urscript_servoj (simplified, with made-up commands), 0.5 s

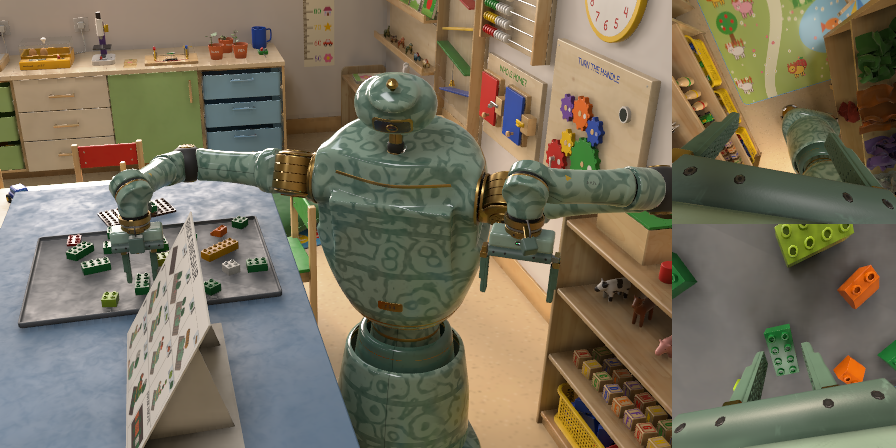R joints 132 105 -106 115 -134 122 118, 375 -524 36, 1 1 -100, -51 86 1, 45. L joints 162 70 -118 131 158 -119 98, 393 299 163, 0 0 -100, 0 -100 0, 110. Torso joints 153. Base. Camera 1686 394 893, -85 -30 -43, -33 95 0
right: servoj([2.3051, 1.8275, -1.8435, 2.0019, -2.3357, 2.1326, 2.0599])
right: rq_move(151)
left: servoj([2.8357, 1.2276, -2.0678, 2.2871, 2.7613, -2.0803, 1.7172])
left: rq_move(0)
set_torso([0.153])
set_base([0.000, 0.000, 0.0000])

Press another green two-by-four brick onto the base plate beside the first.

right: servoj([2.3015, 1.8279, -1.8718, 1.9998, -2.3234, 2.0888, 2.0858])
right: rq_move(244)
set_base([0.000, 0.000, 0.0002])
